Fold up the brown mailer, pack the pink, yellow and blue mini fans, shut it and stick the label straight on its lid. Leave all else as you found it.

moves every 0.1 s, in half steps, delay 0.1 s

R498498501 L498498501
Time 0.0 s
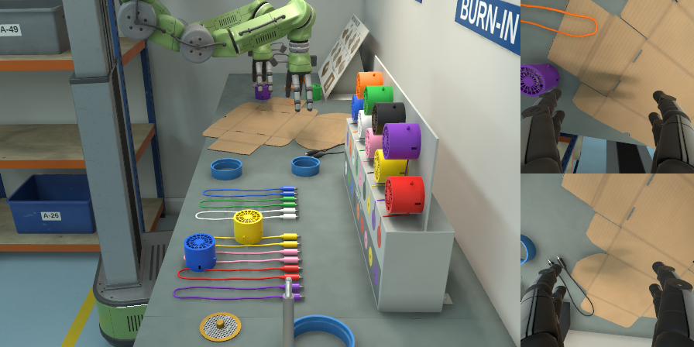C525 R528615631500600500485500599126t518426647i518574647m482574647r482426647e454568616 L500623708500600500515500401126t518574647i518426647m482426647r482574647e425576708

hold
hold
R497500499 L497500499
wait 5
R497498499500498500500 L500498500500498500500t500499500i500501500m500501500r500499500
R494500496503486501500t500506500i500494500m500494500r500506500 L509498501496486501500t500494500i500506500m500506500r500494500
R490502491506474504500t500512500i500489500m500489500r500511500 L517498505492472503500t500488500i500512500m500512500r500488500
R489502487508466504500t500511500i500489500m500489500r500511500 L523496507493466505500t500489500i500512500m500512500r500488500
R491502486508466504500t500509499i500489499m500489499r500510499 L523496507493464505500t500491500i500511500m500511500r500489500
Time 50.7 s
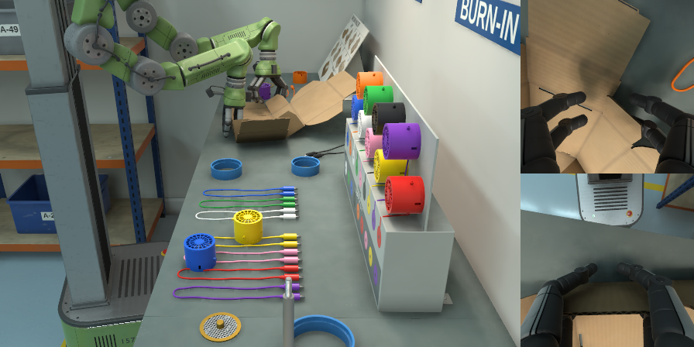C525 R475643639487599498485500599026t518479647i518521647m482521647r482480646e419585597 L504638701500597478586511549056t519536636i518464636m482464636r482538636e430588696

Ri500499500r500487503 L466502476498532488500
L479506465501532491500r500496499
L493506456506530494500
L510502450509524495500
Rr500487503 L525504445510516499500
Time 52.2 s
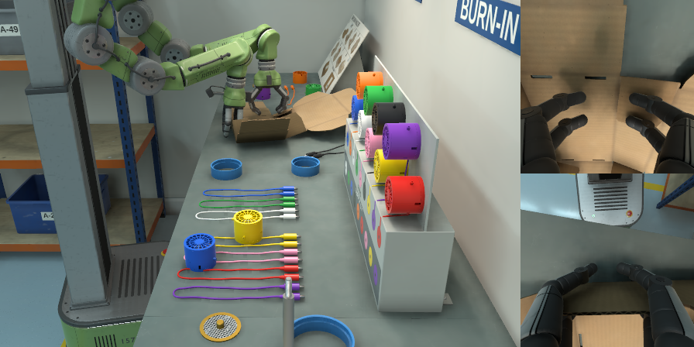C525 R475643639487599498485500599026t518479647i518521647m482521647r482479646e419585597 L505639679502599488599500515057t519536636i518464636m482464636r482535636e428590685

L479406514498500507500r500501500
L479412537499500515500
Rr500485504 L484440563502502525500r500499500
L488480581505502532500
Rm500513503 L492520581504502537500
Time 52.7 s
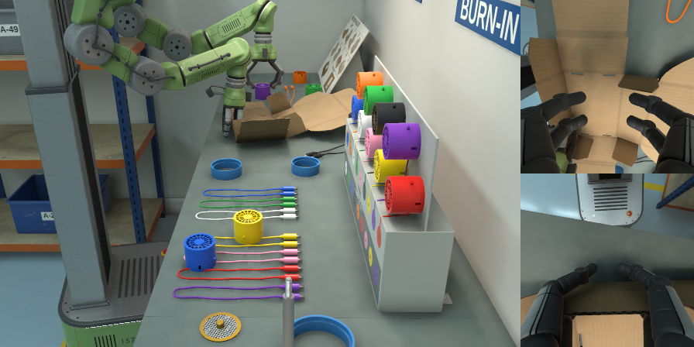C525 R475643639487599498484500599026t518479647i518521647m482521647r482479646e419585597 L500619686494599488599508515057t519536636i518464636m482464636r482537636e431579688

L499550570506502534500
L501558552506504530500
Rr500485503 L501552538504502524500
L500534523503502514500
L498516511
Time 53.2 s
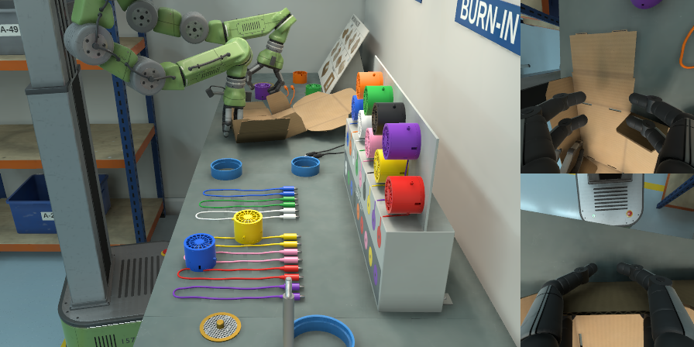C525 R475643639487599498485500599026t518479647i518521647m482521647r482479647e419585597 L499629702466593491593535514057t519536636i518464636m482464636r482536636e444569694

Ri500499500 L498502501502500499500
hold
hold
Lt500503501i500497501m500497501r500503501
Lt500519505i500481506m500481506r500519505
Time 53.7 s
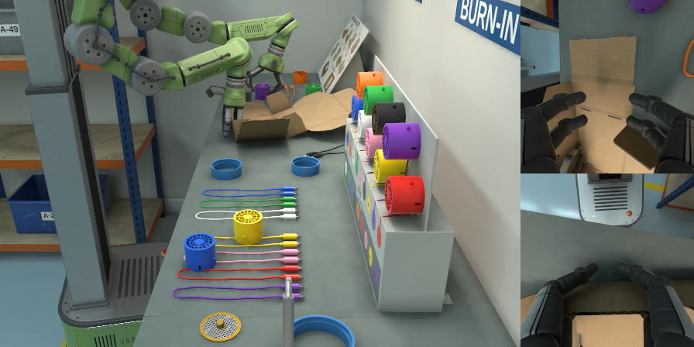C525 R475643639487599498485500599025t518479647i518520647m482521647r482479647e419585597 L498631704463593492592537514057t519536636i518464636m482464636r482536636e445569695

Lt500543503i500457504m500456504r500544504
Ri500501500 Lt500552494i500445495m500445495r500555495
Lt500543488i500453487m500453487r500547487
Rm500512503 Li500472487m500473487r500527487
Lt500511493
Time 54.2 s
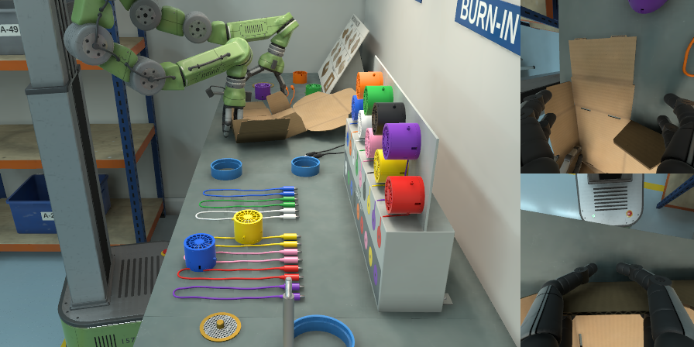C525 R475643639487599498485500599026t518479647i518521647m482521647r482479647e419585597 L498631704464593492592537514126t519590634i518409636m482409636r482591636e445569695

Lr500504497
hold
L499508496
Rt500501500 L500524487
Rt500501500 L501534478e505512490
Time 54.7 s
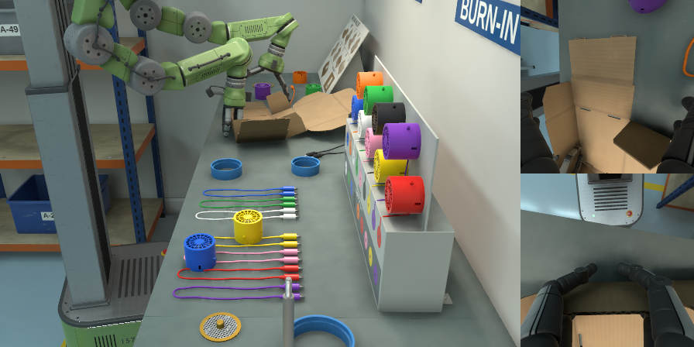C525 R475643639487599498484500599026t518479647i518521647m482521647r482479647e419585597 L498631704464593492592537514126t519601627i518397628m482398629r482602629e445570695

Rt500501500 L503534467e506506487
Rt500500499 L505524465e505506485
L503512465e504506486
L502502476493500498500e501504496
L500496489480500496500e498502513
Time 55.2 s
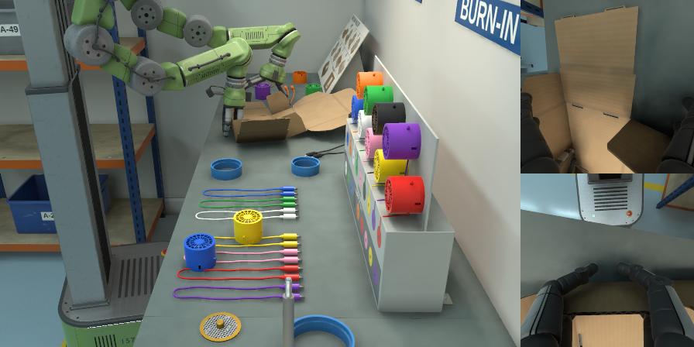C525 R475643639487599498484500599025t518480646i518521647m482521647r482479646e419585597 L499638696463593492592537514126t519601627i518397628m482398629r482602629e446572692

L499496503469500496500
L498494505464500494500
Rt500499501 L493492505461500492500
L491490503461500492500r500501499
L485488501462500494500
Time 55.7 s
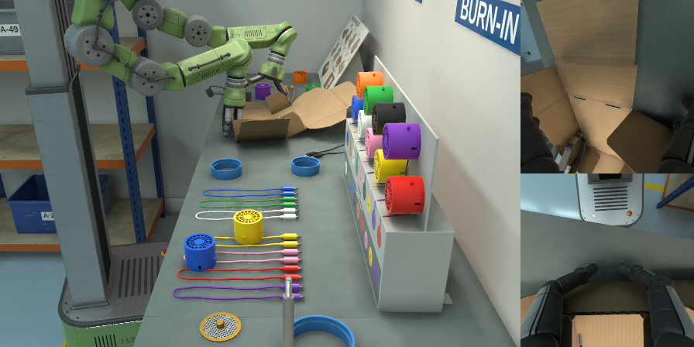C525 R475643639487599498485500599026t518479646i518521647m482521647r482479647e419585597 L499637695467589469593536505126t519601627i518397628m482398629r482602629e445573698

L482488498464502494500
L477490495466502495500
L471492491468500494500
L468496488473500495500
L468498488478502497500
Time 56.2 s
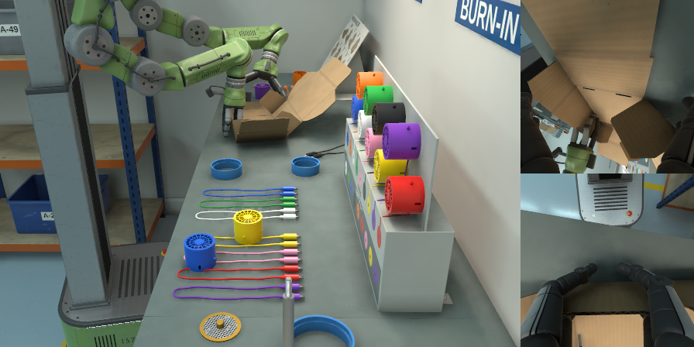C525 R475643639487599498485500599026t518478647i518521647m482521647r482478647e419585597 L495634695472577442595531495126t519601627i518397628m482398629r482604627e440574704

Rt500501500r500486504 L468500486484502497500r500497502
L468504481490500495500r500496503
R491516493r500487504 L471510478495496491500r500495504
L476514474499492485500
L484518472505488483500r500494504
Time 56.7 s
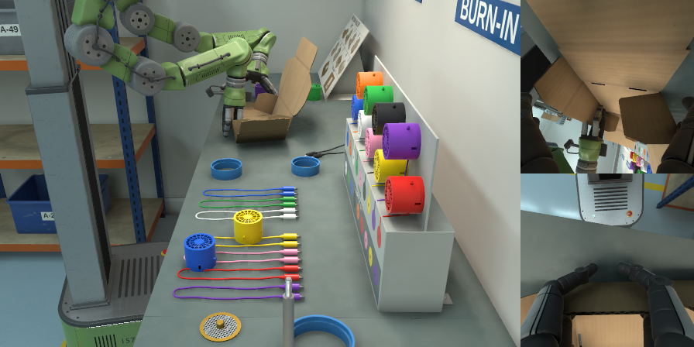C525 R475643640487599498485500599026t518479647i518521647m482521647r482478647e419585597 L488634692479570432597524495126t519601627i518397628m482398629r482605626e431580704

L491518474507488483500
Rr500487503 L494514477506492487500t500494505i500503502m500506504r500497502
L496512482t500489509i500503502m500512508r500499500
Rm500511502 L497510486t500489509m500513508r500501500
L498510488t500489509m500512508
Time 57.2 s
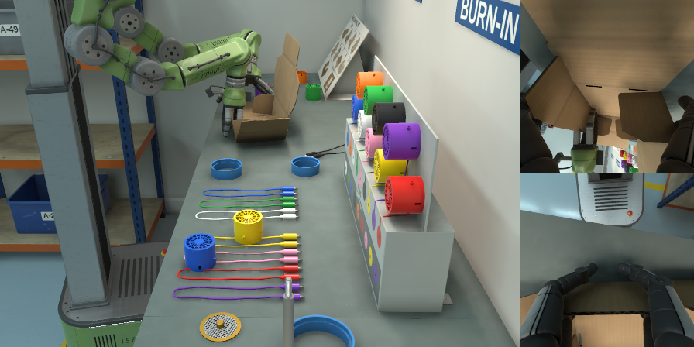C525 R474643639487599498485500599026t518479647i518521647m482521647r482478647e419585597 L487636689497574433599511508126t519596632i518398629m482403632r482602629e419590699

L498512488t500488509m500509506r500499501
Lt500488508m500501501
Rr500487503 L497510491t500488507
L497514491t500490504
L497518491t500493502m500501500
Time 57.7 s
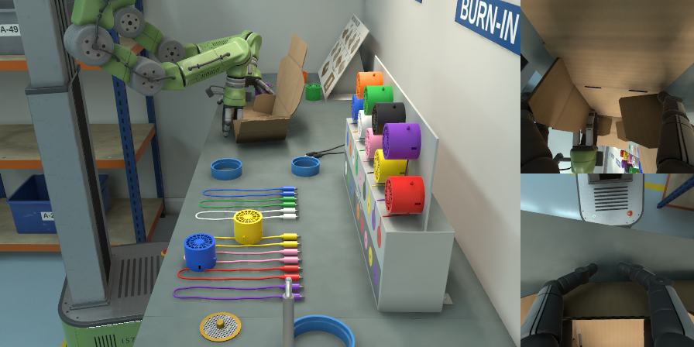C525 R474643639487599498485500599026t518479647i518521647m482522646r482479647e419585597 L487637689496574433599511507126t519578645i518400630m482410637r482607625e419590699

L497520491t500496500
L497518491t500499500
Rm500510503 L495516491t500501500
Rr500488503
hold
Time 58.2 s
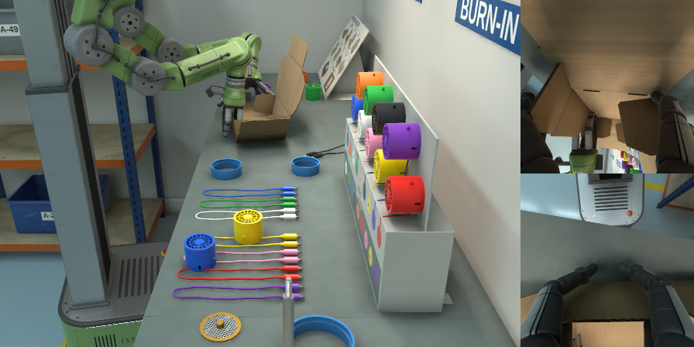C525 R474643639487599498485500599026t518479647i518521647m482522646r482479647e419585597 L487639689497574433599510507126t518571647i518400630m482409636r482606625e419591699

Rm500509503 L497514491t501500500
L497510491
L497502491
L494498489
L489496487497504503500m500501501
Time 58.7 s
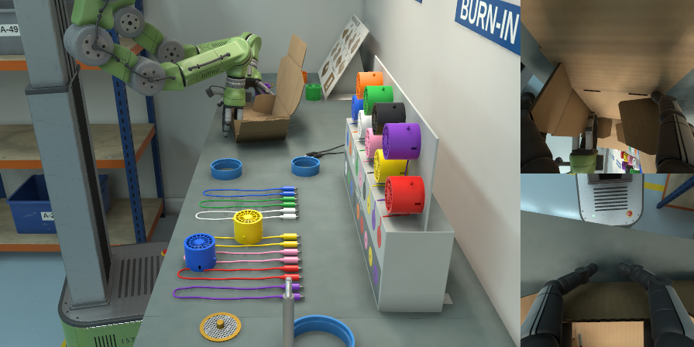C525 R474643639487599498485500599026t518479647i518521647m482521647r482478647e419585597 L487639689497574433599511507126t518571647i518400630m482410636r482606625e419591699

L487498486496506501500
Lt500507497i500506504m500507504r500491507
Rr500489503 L496506489t500505498i500508506m500509505r500489509
L499510490t500504498i500507505r500490508
L497514491
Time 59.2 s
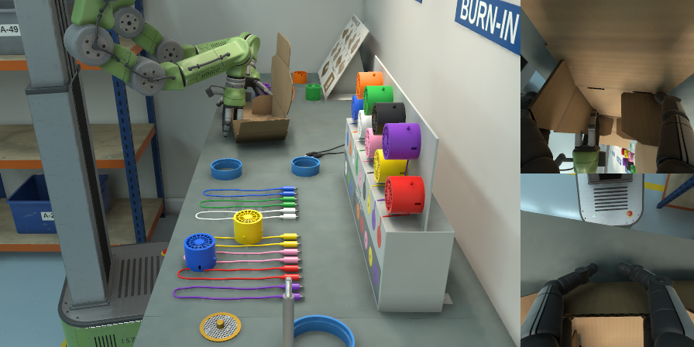C525 R474643639487599498485500599026t518479647i518521647m482521647r482478647e419585597 L486638688496573431599511507126t519576645i518404633m482415639r482604627e418591699

Rr500490503 L497518491m500505502
L497518491
R492516494 L497514491
Rr500490503
hold
Rr500491503
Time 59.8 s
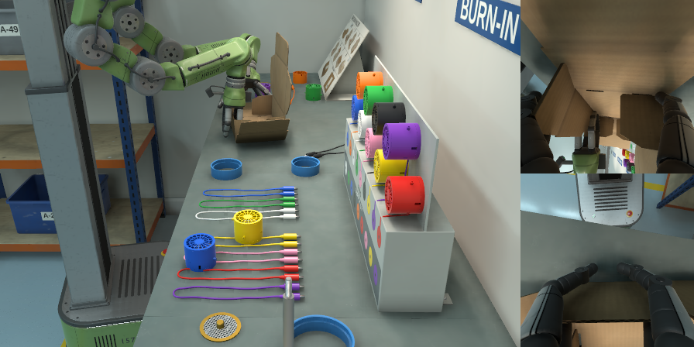C525 R474643639487599498485500599026t518479647i518521647m482521647r482478647e419585597 L486639688496573432599510506126t518576644i518406634m482418640r482603628e418591699

R496502495
R502476499
R510442505500500500500
R517410507501500496500m500502500r500501500
R528402501501500491500t500494500i500505500m500499498r500502498
R547408494502500489500t500489500i500511500m500503497r500498497
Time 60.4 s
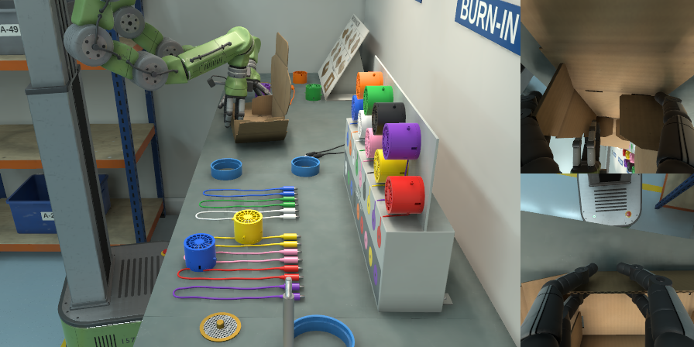C525 R476632640487599498485500599026t518479647i518521647m482530649r482470650e421581599 L486639688496573432599510505126t518576645i518406634m482418641r482602628e418591699

R567422487503500484500t500486500i500514500m500507498r500492498
R584438479504500480500t500490500
R577444460503500478500
R553438439504500480500e502480482
R530442417503500484500e488474470 Le504502499
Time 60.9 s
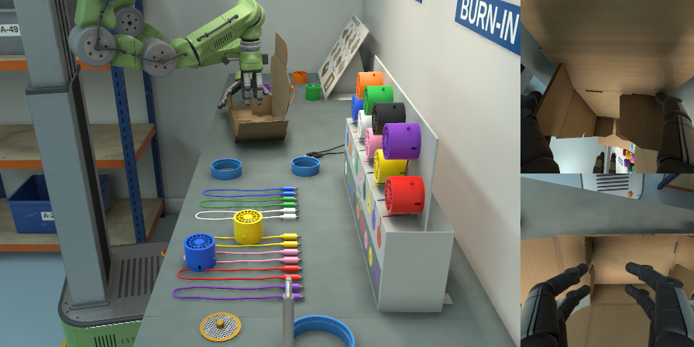C525 R494613636502600501485500599054t518465647i518535647m482535647r482465647e428573600 L486639688496573432599510505126t518576644i518406634m482419641r482602629e418591699

R518458400502500495500e489478468
R515482391501500504500
R518494388502500512500
R518510388503500514500
R518516388505500513500
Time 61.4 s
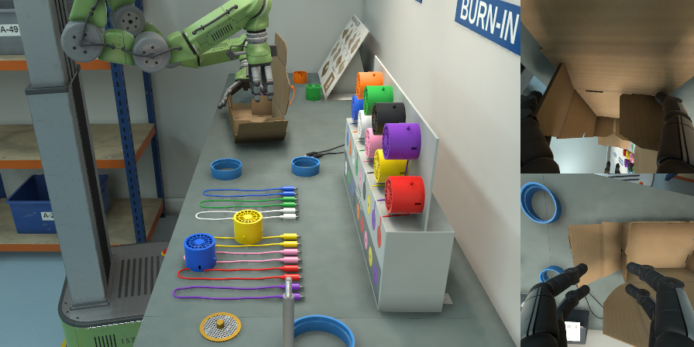C525 R500604612505600504485497599055t518464647i518536647m482536647r482464647e427568593 L486639688496573432599510505126t518576644i518406634m482419641r482602629e418591699

R516530393510500509500
R515546397513500508500
R510562418517500505500
R505572447516500503500
R500572481513500502500
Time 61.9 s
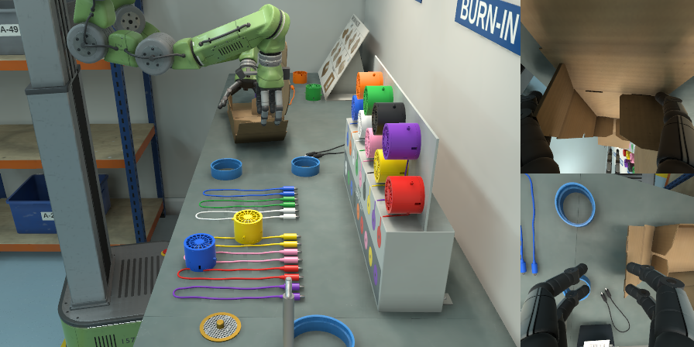C525 R505613586496599514485485598055t518464647i518536647m482536647r482464647e433568584 L486639688496573432599510505126t518576644i518406634m482419641r482602629e418591699

R498560505508502499500
R498538513506502498500
R497518510
Rm500506501
Rm500508501
